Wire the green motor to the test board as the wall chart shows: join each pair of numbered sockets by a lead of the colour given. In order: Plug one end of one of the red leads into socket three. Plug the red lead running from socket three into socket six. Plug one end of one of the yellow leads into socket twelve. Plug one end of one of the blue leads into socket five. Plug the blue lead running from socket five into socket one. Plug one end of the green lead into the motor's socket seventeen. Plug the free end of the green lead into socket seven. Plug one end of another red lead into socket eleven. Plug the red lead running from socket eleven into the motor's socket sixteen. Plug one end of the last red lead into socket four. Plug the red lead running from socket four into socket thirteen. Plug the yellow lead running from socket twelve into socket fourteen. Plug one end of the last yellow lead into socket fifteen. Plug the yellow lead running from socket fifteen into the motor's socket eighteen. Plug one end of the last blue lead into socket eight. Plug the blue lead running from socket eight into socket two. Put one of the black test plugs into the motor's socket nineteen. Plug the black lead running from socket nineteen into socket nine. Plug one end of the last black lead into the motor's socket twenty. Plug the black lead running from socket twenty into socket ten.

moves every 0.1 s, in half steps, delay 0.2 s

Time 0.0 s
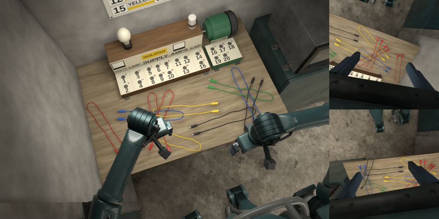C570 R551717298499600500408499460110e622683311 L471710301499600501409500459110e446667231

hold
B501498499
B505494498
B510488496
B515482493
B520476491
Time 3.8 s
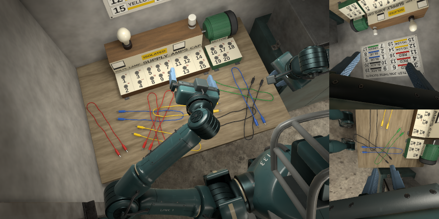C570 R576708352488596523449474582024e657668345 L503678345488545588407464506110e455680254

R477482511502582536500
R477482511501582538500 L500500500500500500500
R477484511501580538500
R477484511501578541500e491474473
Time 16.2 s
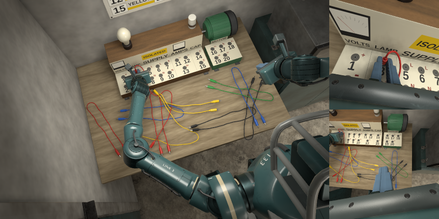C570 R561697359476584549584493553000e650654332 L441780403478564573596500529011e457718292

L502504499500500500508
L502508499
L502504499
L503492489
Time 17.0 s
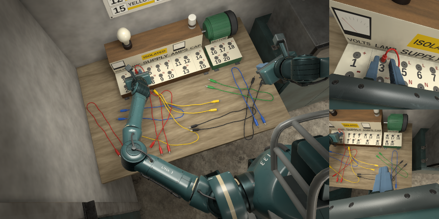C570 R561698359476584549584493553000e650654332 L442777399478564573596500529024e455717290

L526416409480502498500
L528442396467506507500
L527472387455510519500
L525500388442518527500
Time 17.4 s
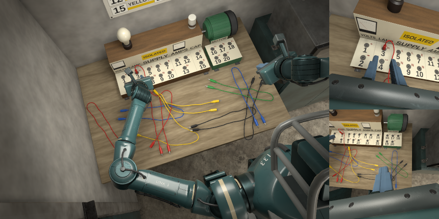C570 R561698359476584549584493553000e650654332 L447760382478571567596502529028e450708274

L521514397430524531500e507468508
L522520402424526528500e513466530
L520518403422528522500e515468533
L521520400418530515500
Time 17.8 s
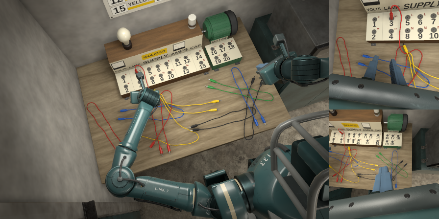C570 R561698359476584549584493553000e650654332 L452760360469588536595529509028e449703268

L522520402418530510500
L521522405419530503500
L520526407417528497500
L520540410421526491500
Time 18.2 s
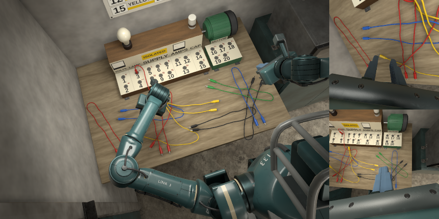C570 R561697359476584549584493553000e650654332 L457764339463592491590533471028e452698275

L519558417430522487500
L516574435452514489500e510530538
L510580457475506493500
L506566478
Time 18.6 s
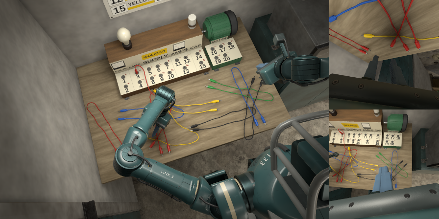C570 R562697359476584549584493553000e650654332 L460772323463581455584508446028e454700284

L502544492
L502520499
L500506500500500500500
hold
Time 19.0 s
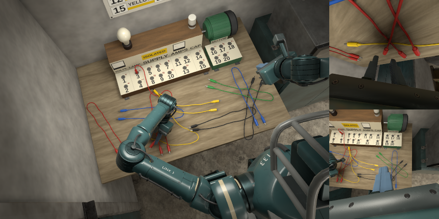C570 R561697359476584549584493553000e650654332 L462786318464577447583500444028e455706288

L500500500
L500502500
L497512495
L493524488
L492532486500502500500
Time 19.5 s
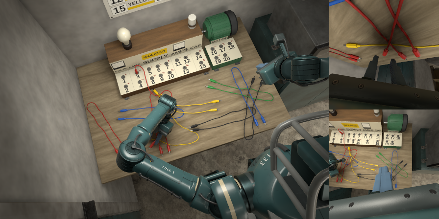C570 R561698359476584549584493553000e650654332 L462787318464577447583500444028e455706288

L494534490
L496526493e497524499
L498516497e496524498
L499508498
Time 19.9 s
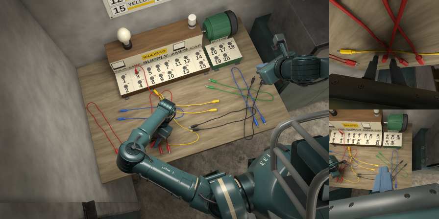C570 R561697359476584549584493553000e650654332 L460793315463577447582500443028e455709288

hold
L500506500500500500500
L499506498500500500472
hold
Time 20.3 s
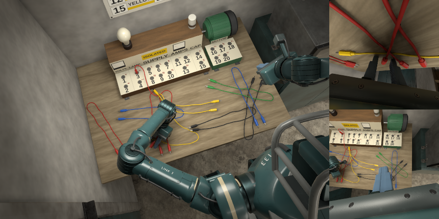C570 R562698359476584549584493553000e650653332 L460794315463576447582500443028e454712287

hold
L499506498499500498500
hold
hold
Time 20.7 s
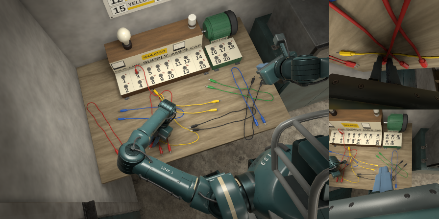C570 R562698359476584549584493553000e650653332 L460794315462576447582501443011e454712287

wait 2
L504488502
L506464510500500500500
L508428526505498501500
L511406542513498502500
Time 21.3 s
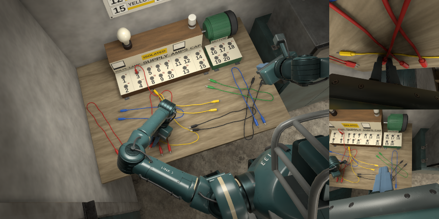C570 R561698359476584549584493553000e650653332 L460794315463576447582500443011e454711287

L510402566532494503500
L508412586550490506500
L510432601565484504500
L512450609573482499500e497480483
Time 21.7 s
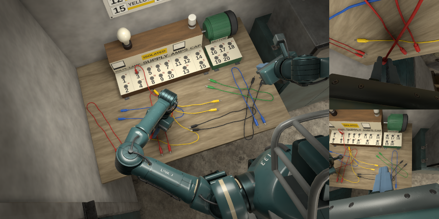C570 R562697359476584549584493553000e650653332 L462776324463581455583508445011e454704285

L512464613577482493500e494486478
L513470615578480487500
L512474616577480481500
L511476614577480476500
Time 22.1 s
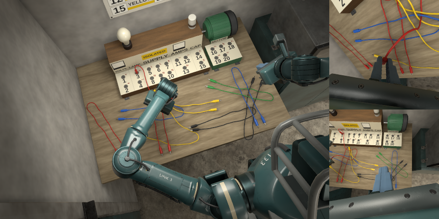C570 R561697359476584549584493553000e650653332 L464764346466594496589531466011e453699281

L505480613578480471500
L501484613575482466500
L497490618568486463500e496534500
L494496626561490465500e505532525
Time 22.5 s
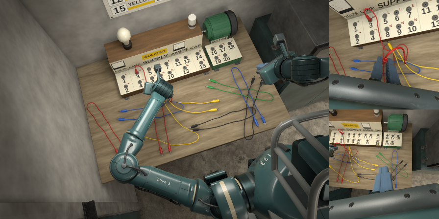C570 R561698359476584549584493553000e650653332 L466759367476590537596529493011e451703277

L496514632540494477500e523532568
L499536626519498489500e540528593
L501562594507498496500
L499576558
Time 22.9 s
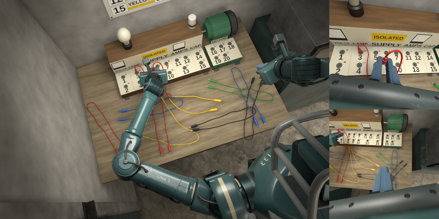C570 R561697359476584549584493553000e650653332 L465758396491567574599502511011e453709283

L499564526
L500546507
L500526500
L500512500
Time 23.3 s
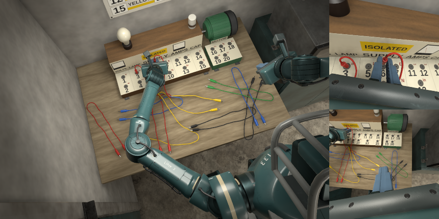C570 R561697359476584549584493553000e650653332 L465770410491565576599500512011e459716296

L500506500
hold
hold
hold
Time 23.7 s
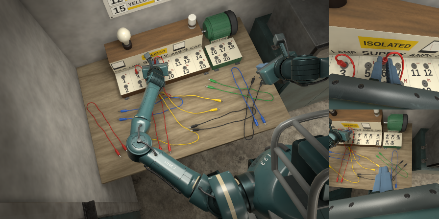C570 R561697359476584549584493553000e650653332 L465773410491565576599500511011e460718297

L505504501
L511508503
L509514504
L505516501
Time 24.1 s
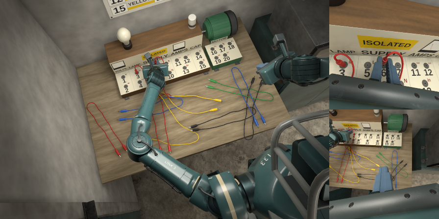C570 R561698359476584549584493553000e650653332 L465774410491565576599500511011e460718297

L500518500
L499518498
L499512498
hold
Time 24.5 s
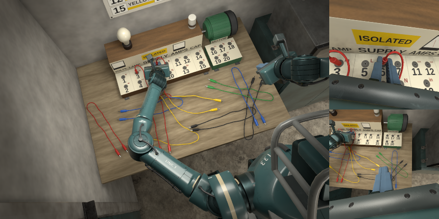C570 R561698359476584549584493553000e650653332 L466778411491565576599500511011e461720298

L500506500
hold
L500508500
L499516498497500499500
L498526497495500499500
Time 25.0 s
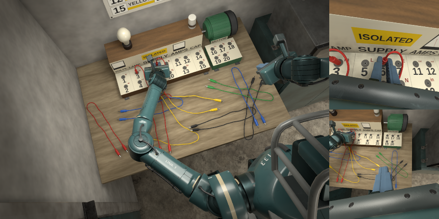C570 R562697359476584549584493553000e650653332 L466778411491564576599500511011e461720298

L497534495493500500500
L496540493
L496540493497498502500
L495538491498498501500e501508502
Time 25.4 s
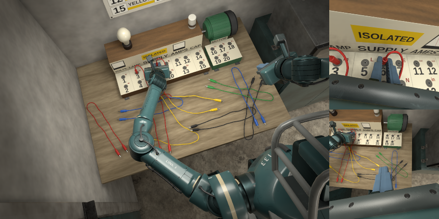C570 R562697358476584549584493553000e650653332 L466779411492565576599500511011e461721299

L496538493487498498500
L495538496476500498500
L494534494481500499500
L496526493497500502500
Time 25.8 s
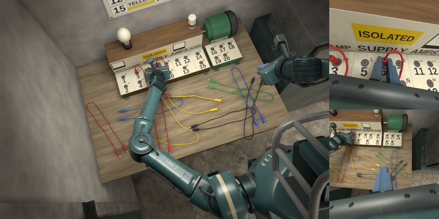C570 R562697358476584549584493553000e650653332 L466780411491563577599500512011e461721299

L499512494503500501500
L501496497504500500500
L501494497
hold
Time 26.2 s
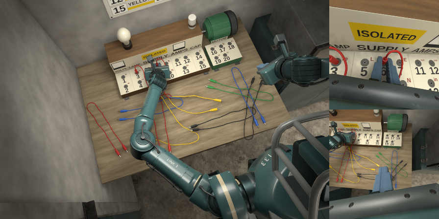C570 R562697358476584549584493553000e650653332 L466781411491565575599500511011e462720300

hold
L499514498498500501500
L500530496496500500500
L498534497
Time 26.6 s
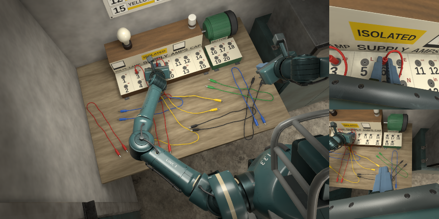C570 R561698359476584549584493553000e650653332 L466781411492565576599500511011e461720299

hold
L499520498495500499500e503498505
L502508499497500499510e500494500
L502504499497500499506e500494500
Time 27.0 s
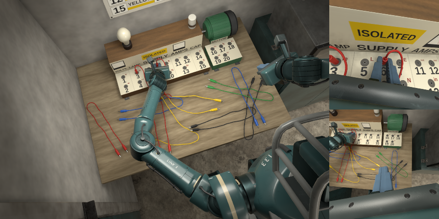C570 R562697358476584549584493553000e650653332 L466781411491564577599500511011e462721299

L500500500500500500500
hold
L500500500500500500507
L500500500
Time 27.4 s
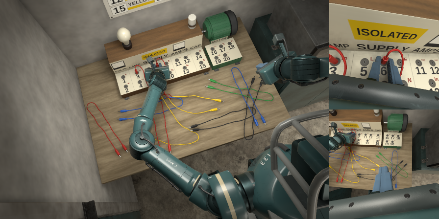C570 R561698359476584549584493553000e650653332 L466781411492565576599500511017e461720299

hold
hold
L499498498
L500490488
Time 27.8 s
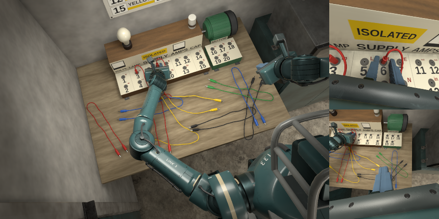C570 R561697359476584549584493553000e650653332 L466781411492564576599500511024e461720299

L503476473
L506450450497500499500
L508426433494502501504
L507410417489504504500
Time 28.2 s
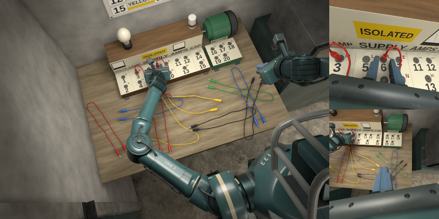C570 R561698359476584549584493553000e650653332 L467778407492565576599500511024e459719296

L506410411484512512500e471440429
L505428416483528531500
L500456428482542549500
L497482444482554561500
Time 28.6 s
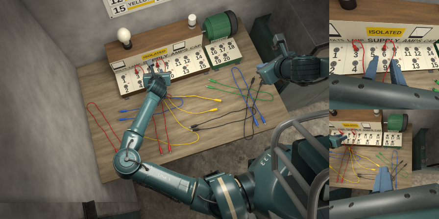C570 R561697359476584549584493553000e650653332 L468762392491569572600505507028e452709282

L496494456483560566500
L494502462482562568500
L494506466483562566500e498482480
L493514472480562565500
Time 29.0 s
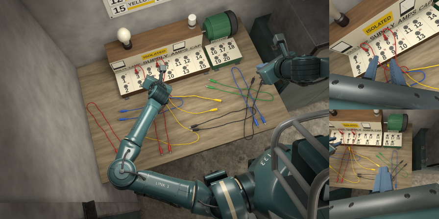C570 R561698359476584549584493553000e650653332 L468756379487573567586542470028e450704273

L492520482480562565500
L493528495477564564500
L493532504475564565500
L497534506474564563500e508500530
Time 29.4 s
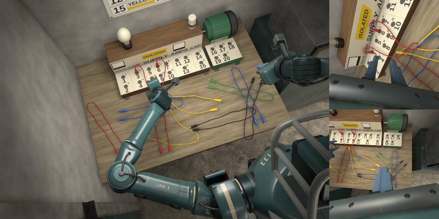C570 R562697359476584549584493553000e650653332 L467759373479575563528566431028e450701271

L500536507473562562500e508502530
L501536506472564560500e508510530
L501536506470564559500e510512533
L504540507469564557500e509514532
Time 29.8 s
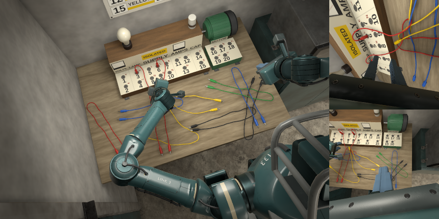C570 R561697359476584549584493553000e650653332 L466766375473576559465549421028e451701277

L506546506469560555500
L504562502477546541500
L503572501485528525500e507536524
L500564500493512511500e503544517
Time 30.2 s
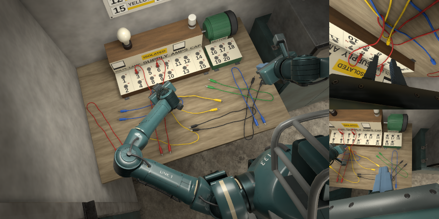C570 R561697359476584549584493553000e650653332 L467775376467576555421509440028e453703284

L500542500
L500518500
hold
hold
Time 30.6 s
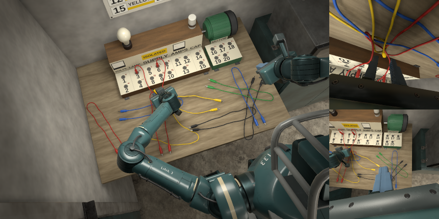C570 R561697359476584549584493553000e650653332 L467786376465577554416500446028e454709288

hold
L498498504497500499491
L496496509494498497500
L492496514484490493500
L489496518474484487500
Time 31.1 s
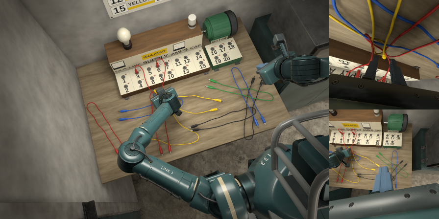C570 R561698359476584549584493553000e650653332 L467787376466577554416500446027e455710288

L489496520471482487500
L492496518475484489500
L495500512484488493500
L496500509491494496500
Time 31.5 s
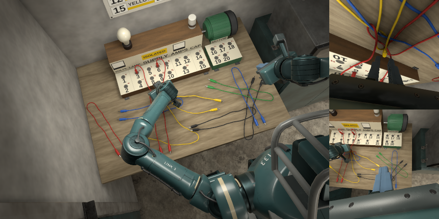C570 R562697359476584549584493553000e650653332 L465786380468587538421497439019e459708295

hold
hold
hold
L499512498
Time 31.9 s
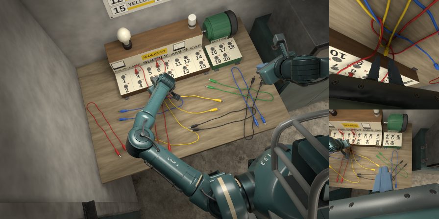C570 R561697359476584549584493553000e650653332 L464786382469591529424495435019e462708299

L499526498
L501532497
L502528496
L503520494
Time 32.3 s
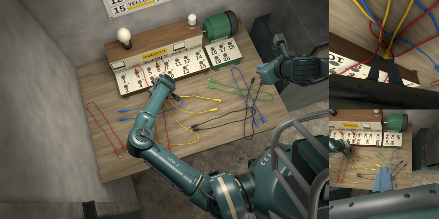C570 R561698359476584549584493553000e650653332 L464789382469591529424495435019e462709300

L503514494
L502508496
hold
hold
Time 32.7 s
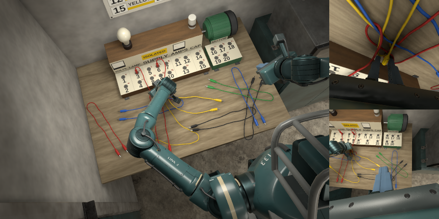C570 R561698359476584549584493553000e650653332 L464793381469590529424495435019e462711300

L500500500500500500491
L500500500500500500491
L499500498500500500492
L499500498502500499494
